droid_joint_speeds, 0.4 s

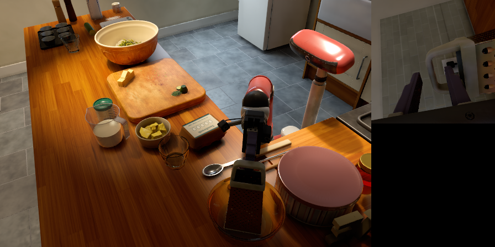R joints -29 12 23 57 1 21 -96, 493 478 1147, 62 79 0, 0 0 -100, 36. Torso joints 188. Camera 799 868 1675, -28 -71 -65, -91 41 -7

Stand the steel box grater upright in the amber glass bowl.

[0.50, -0.61, 0.07, 0.57, 1.09, 0.09, -0.77, 0.29, 0.000]
